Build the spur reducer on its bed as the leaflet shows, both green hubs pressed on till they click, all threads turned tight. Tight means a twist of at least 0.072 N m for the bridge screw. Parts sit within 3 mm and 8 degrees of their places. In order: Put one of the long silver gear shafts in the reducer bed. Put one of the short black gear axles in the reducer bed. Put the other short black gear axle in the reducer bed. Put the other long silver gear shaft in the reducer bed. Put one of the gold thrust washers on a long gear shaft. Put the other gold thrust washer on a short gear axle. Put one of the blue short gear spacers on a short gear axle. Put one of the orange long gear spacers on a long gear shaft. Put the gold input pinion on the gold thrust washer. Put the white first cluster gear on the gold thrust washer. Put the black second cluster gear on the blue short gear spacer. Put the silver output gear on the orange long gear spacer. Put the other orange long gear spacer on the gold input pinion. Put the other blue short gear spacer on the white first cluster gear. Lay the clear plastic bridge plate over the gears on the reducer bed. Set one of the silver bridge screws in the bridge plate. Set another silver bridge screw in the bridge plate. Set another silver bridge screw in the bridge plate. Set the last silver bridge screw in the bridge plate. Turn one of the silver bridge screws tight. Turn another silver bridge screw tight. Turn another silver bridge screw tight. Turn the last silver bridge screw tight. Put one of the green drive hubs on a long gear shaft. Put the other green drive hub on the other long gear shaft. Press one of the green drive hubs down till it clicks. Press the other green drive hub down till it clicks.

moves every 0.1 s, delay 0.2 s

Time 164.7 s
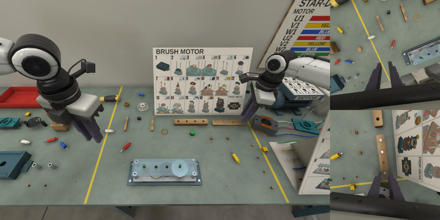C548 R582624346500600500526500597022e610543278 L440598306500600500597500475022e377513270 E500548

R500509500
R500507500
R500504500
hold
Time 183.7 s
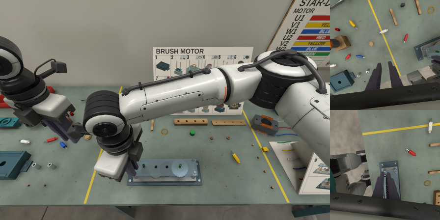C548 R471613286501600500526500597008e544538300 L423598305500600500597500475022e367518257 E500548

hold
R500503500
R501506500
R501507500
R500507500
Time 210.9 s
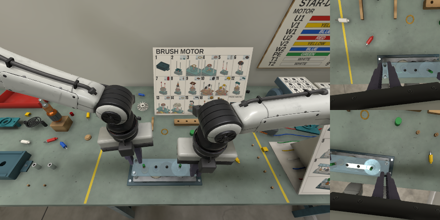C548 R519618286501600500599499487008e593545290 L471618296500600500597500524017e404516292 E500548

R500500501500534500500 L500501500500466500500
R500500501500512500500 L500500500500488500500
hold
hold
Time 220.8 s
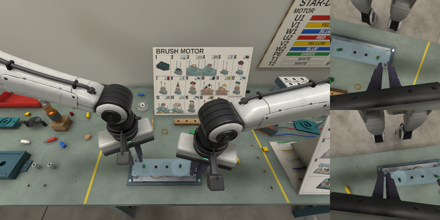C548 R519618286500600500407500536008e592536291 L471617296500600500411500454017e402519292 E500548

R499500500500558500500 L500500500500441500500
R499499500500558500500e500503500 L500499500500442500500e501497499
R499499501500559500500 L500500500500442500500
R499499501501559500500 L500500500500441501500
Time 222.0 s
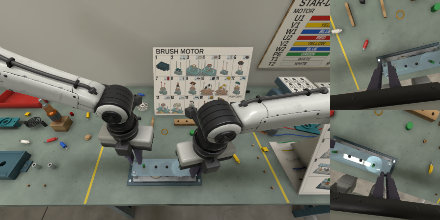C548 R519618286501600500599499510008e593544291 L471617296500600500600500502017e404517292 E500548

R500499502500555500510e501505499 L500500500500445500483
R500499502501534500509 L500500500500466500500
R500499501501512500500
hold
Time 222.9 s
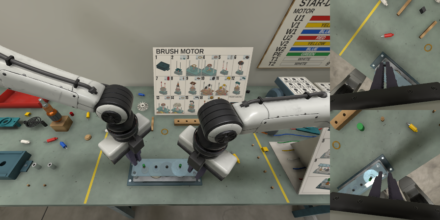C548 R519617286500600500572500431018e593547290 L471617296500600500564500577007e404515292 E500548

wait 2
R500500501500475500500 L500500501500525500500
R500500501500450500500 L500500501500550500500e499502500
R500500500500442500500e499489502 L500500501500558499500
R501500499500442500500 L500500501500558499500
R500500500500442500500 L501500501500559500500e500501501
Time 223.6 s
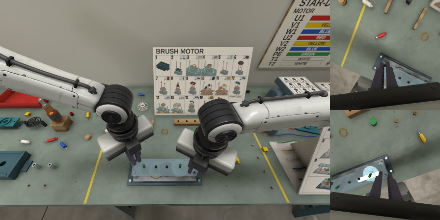C548 R518617286500600500592500462017e593546290 L471617296500600500587500549007e404516292 E500548

R500500500500441499500 L501500501500559500500
R500500500500441499500 L501500501500559500500e500501501
R500501500500442500500 L501500501501559499500
R500500500500442500500 L501500501500558499500e499501500
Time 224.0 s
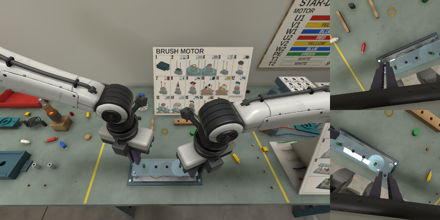C548 R519617286500600500588500548017e593542291 L471617296500600499593500463007e403517292 E500548

R500500500500441500500 L501500501500558499500
R500500500500441500500 L501500501500559499500e500502500
R500500500500442500500 L501500501500559499500
R500500500500442499500e498492501 L500500501501559500500e500500500
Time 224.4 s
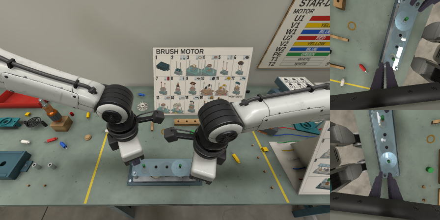C548 R519618286500600500529500596017e593540291 L471618296500600499540499408007e403518292 E500548

R500500501500441499500 L499500501501559500500
R500500501500441500500 L500500501500559500500
R500500500500442500500 L500500501500559499500e498500499
R500500500500442500500e499492500 L501500501500559499500e498498499
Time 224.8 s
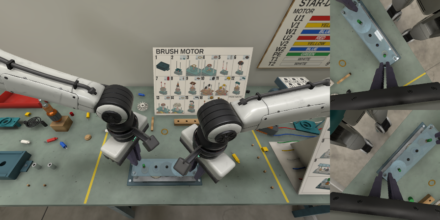C548 R519618286501600500435501576017e592538292 L471618296500600500444499417008e403519292 E500548

R500500500500441500500 L501500501500559499500
R500500500500441500500 L501500500500559500500e501501501
R500500500500442500500 L501500500501559499500
R501500500500442500500 L501500500500559499500
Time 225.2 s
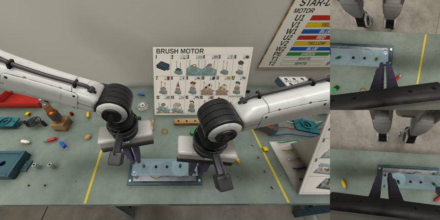C548 R519617286501600500400501497017e592535292 L471617296500600499400500491008e402519292 E500548

R500500500500445500483 L500500500500555500510e500500500
R500500500500466500500 L500500500500534500500
R500500500500488500500 L499500499500512500500
hold
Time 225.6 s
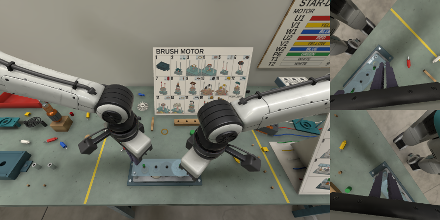C548 R519618286500600500438501422017e592533292 L471617296500600500429500570007e402520292 E500548

R500500501500505500500 L500500500500496500500
R500500501500526500500 L500495501500475500500
R500500501500547500500e501501500 L500490501500453500500e500494498
R500500500500556500500 L500488500500443500500e500490497
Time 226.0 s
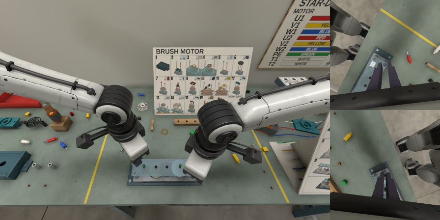C548 R519618286500600500444500417007e591533292 L471617296500600500435500576017e402520292 E500548

R500500500500558500500 L500489499500442500500e500490497
R500500500500559500500 L500494498500442500500e501493498
R500500500501559500500 L500498498500442500500e502495499
R500500500501558500500 L500500496500441500500
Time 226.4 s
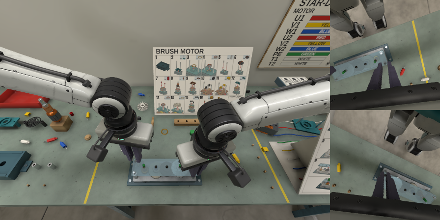C548 R519618286501600500402500481007e592534292 L471613296500600500400500507017e402516291 E500548

R500500500500558501500 L500499494500441500500e503496500
R500500500500559501500 L500500492500442500500e502492499
R499500500500559500500 L500500492500442500500e503493499
R499500501500558500500 L500500491499441500500e503495499
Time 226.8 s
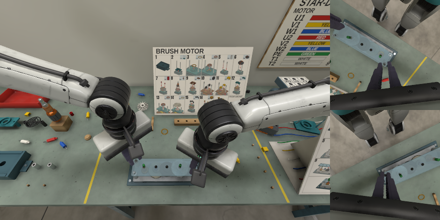C548 R519618286500600500424500565007e593537291 L471612294500600500432500427017e402514290 E500548

R499500501500559500500 L500499491499441500500e503495499
R499500501500559501500 L500499490500441500500e503494499
R500500501501559501500 L500500491500441500500e503493499
R500500501500559500500 L500500493500442500500
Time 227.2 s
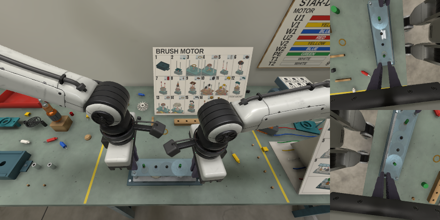C548 R519617286501600500502500600008e593539291 L471612291500600500514500401017e403511290 E500548

R500500501500559500500 L500500493499442500500
R500500500500559500500e500505499 L500500495499441500500e503495499
R501500500500559500500 L500500497500441500500e505494499
R501500499500559500500 L500505498500442500500
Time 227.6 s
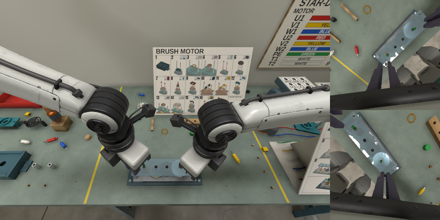C548 R518618286500600500572500570007e593543291 L471612288500600500579500439017e404509289 E500548

R500500500500559500500 L500510499500442500500e506501503
R500500500500559501500 L500512500500441500500e507501504
R500500500500555501510 L500510501500445500483e505502503
R499500500500534500500 L500507500500466500500
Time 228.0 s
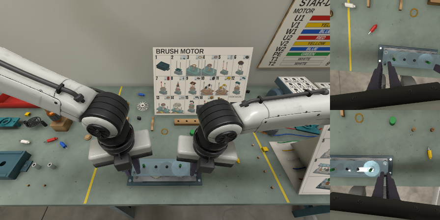C548 R519617286501600501599499488008e593545290 L471613286500600500597500523017e407508290 E500548

R499500500500512500500 L500502500500488500500
hold
hold
hold
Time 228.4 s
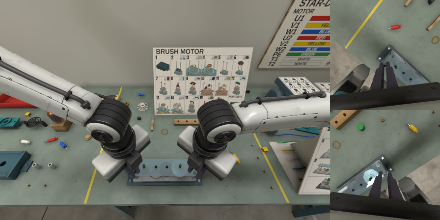C548 R519618286501600500572500431018e593547290 L471617286500600500564500577008e408509291 E500548

R500495500500475500500 L501502501500525500500
R500490500500450500500 L501503501500550500500e499505502
R500488500500442500500 L501504501500558499500e499503501
R500489500500442500500 L501504501500559499500e499502500
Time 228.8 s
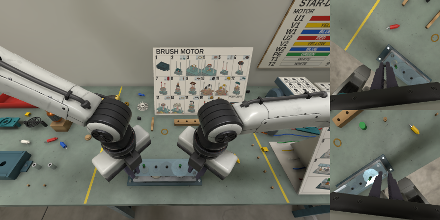C548 R519617286500600500582500442018e593547290 L471617286499600500574501567008e408509291 E500548

R500494501500441499500 L501504501500560499500e499502500
R500498503500441499500 L501504501500559500500
R500499505499442499500e501493501 L501503501500559500500
R501500507500442500500e499492500 L501503501500560500500
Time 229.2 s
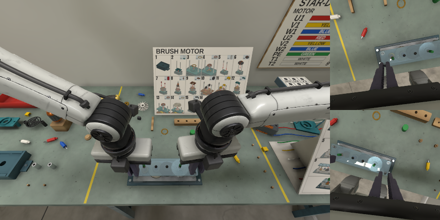C548 R519612286500600501596500527018e594541291 L471617286500600500599500485008e407509291 E500548

R500500508500441500500 L501503501500560499500
R500500509500441500500 L501503501500559499500e499504501
R500499510500441500500 L501503501500559500500
R501500510500442499500 L501503501500559500500
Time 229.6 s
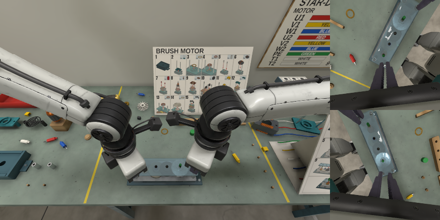C548 R519612289500600500540500592018e594539291 L471616286500600500550500413008e407510291 E500548

R501500509500442499500 L501503501500559499500e500502500
R500500509500441500500 L501503501500559499500
R500500508500441501500e500495500 L501503501500560499500
R500499507501441500500 L501503501500560499500
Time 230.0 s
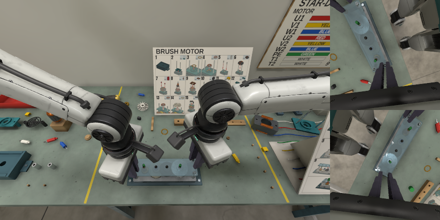C548 R519612292501600500464501593018e593538291 L471617286499600500475500403008e407511291 E500548

R500499506501442500500 L501502501500559499500e500503501
R500501504500442500500 L501502501500559500500
R500505502500441500500 L501502501500559500500e501502501
R500510500500441500500 L501502501500559499500
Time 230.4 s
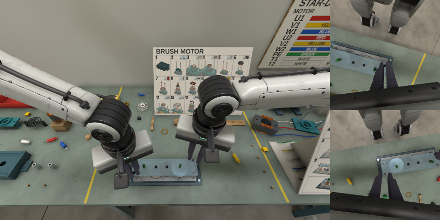C548 R519612296500600500402500519018e593536291 L471617286500600500405500469008e406512291 E500548

R500512500500441500500 L501502501500560499500e499500500
R500511500500446500482 L501502501500556499510
R501507500500466500500 L501501501500535499509
hold
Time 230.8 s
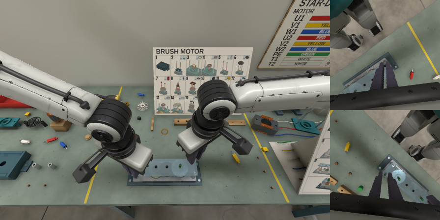C548 R519615296500600500424500435018e593537291 L471617286500600500416500555008e406512292 E500548

L501501501500502500500
R500500500500500500500
R500500501 L500501500
R500500501500504500500 L499501500500496500500
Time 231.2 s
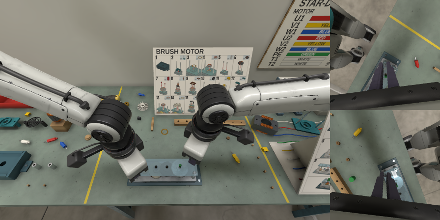C548 R519617296500600500446500416008e593538291 L471617286500600500437500577017e406512292 E500548

R500502501500525500500e500500500 L500500500500476500500
R500503501500547500500 L500500500500454500500
R500503501500557500500 L500500500500445500500e501498499
R500503501500559500500 L500500501500443500500
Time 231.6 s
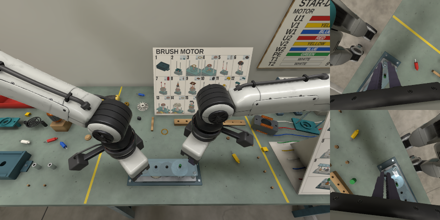C548 R519617296500600500434500425008e593538291 L471618286500600500425500567017e406513292 E500548

R500503501501559500500e500504500 L500500501500443500500e501497499
R500503501501559500500 L500500500500442500500
R500503501500560500500 L500500500500442500500
R500503501500560500500 L500501500500443501500e502500501
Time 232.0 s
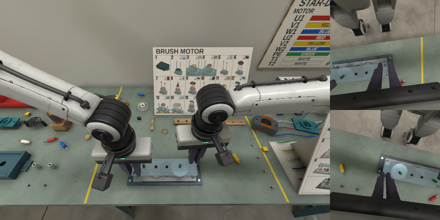C548 R519617296500600500400500491008e593540291 L471617286500600500400500498017e406512291 E500548

R500503501500559500500 L500501500500443501500
R500503501500559501500e501505499 L500500500500443500500e502496499
R500503501500559500500 L500500500500443500500
R501503501500559500500 L500500501500443500500
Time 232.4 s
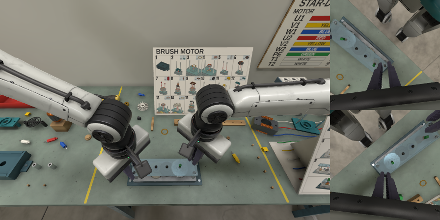C548 R519617296501600500439500579008e593542291 L471618286500600500446500416017e407512292 E500548

R500503501500560500500 L500500501500442500500e502498500
R500503501500560500500 L500500500500442500500
R500503501500559500500 L500500500500443500500
R500502501500559500500e501505499 L500500500499443500500e502497499
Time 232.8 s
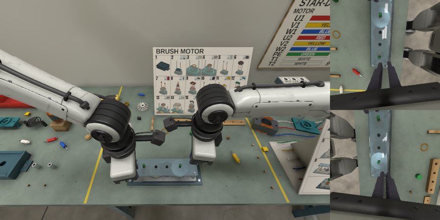C548 R519617296500600500513500599008e593544291 L471617286500600500519500402017e407510291 E500548

R501502501501559500500 L500500500499443500500
R500502501501559500500 L501500501500443501500
R500502501500560500500 L500500500500442501500
R500502501500560501500e501506498 L500501500500442500500e501497499
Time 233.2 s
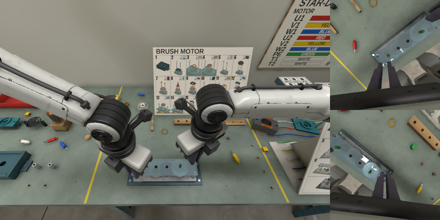C548 R519617296500600500590500543008e593547290 L471617286500600500592500462017e407509291 E500548

R500502501500559501500 L500501500500443500500
R500501501500555500510 L500500500500447500483
R500501501500535500509 L500500501500467500500
L500500501500488500500
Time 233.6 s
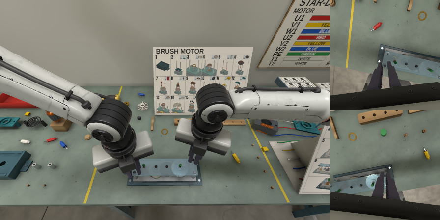C548 R519617296500600500594500466008e593550290 L471617286500600500593500537017e408509291 E500548

hold
hold
hold
hold
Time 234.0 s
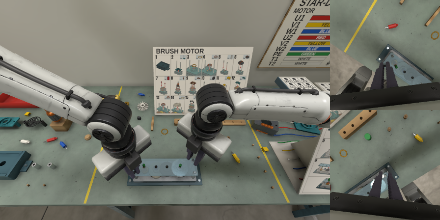C548 R519617296501600500573500431017e593551289 L471617286500600499571501571008e408509291 E500548

hold
R500500500500476500500 L501500501500526499500e501498500
R500500500500452500500 L501500501500550499500
R500500500500444500500 L501500501501558499500
R501501500500443500500e501492501 L501500501500559499500
R500500500500442500500 L501500501500559500500e500501500
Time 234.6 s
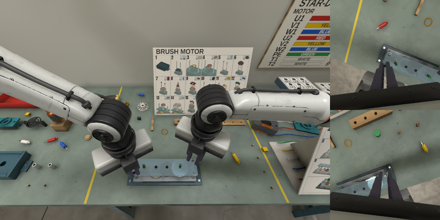C548 R519618296500600500592500461017e593550289 L471618286500600499592501540008e408509291 E500548

R500500500500442500500 L501500501500559500500
R500500500500443500500 L501500501500559499500e499500500
R500500500500443500500 L501500501500558499500
R500500500500443499500 L500500501501558499500
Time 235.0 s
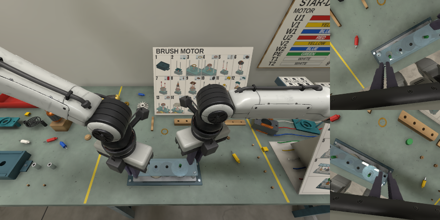C548 R519617296500600500589500546017e594547290 L471617286500600499589500454008e407510291 E500548

R500500500500443499500e499492502 L500500501501559499500e499500499
R500500500500443500500 L500500501500559500500
R500500500500442500500 L500500501500558500500
R500500501500442500500 L500500501500558500500e499500500
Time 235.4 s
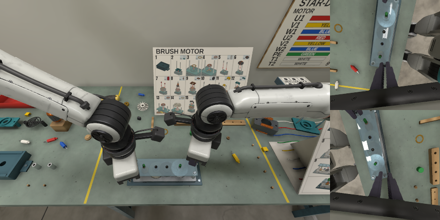C548 R519617296501600500523500597017e593544291 L471618286500600500520499402008e407511291 E500548

R500500500500443500500 L500500501500559499500
R501501500500443500500e499492501 L500500501500559499500
R500500500500443500500 L500499501501558499500e499501500
R500499500500443500500 L500499501501558499500
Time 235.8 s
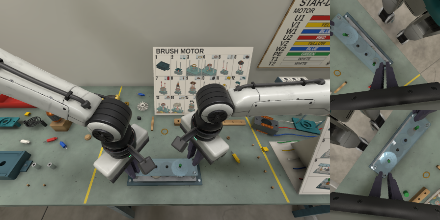C548 R519617296500600500440500580017e593542291 L471617286500600499436499423008e407511291 E500548

R500500500500442500500 L501499501500559500500e500501501
R500501500500442500500 L501499501500559500500e501499500
R500500500500443500500 L501499501500558499500
R500500500500443500500 L501499501500558499500e498500499
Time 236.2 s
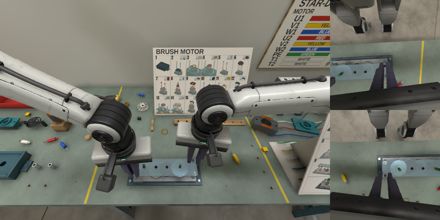C548 R519618296500600500401500516017e593540291 L471618286500600499400500490008e406513292 E500548

R500500500500447500483 L501499501500555499510
R500500500500467500500 L501499501500534499500
R500500501500488500500 L501499501500512499500
hold
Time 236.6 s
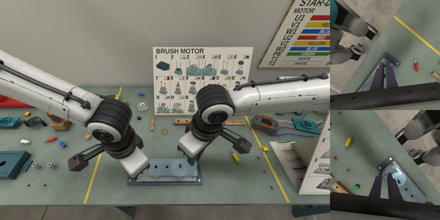C548 R519617296500600500424500435017e593538291 L471617286499600499429500571008e406512292 E500548

R500500501
hold
R500500501500505500500 L499501500500495500500
R500500501500525500500 L500501500500475500500e502497500
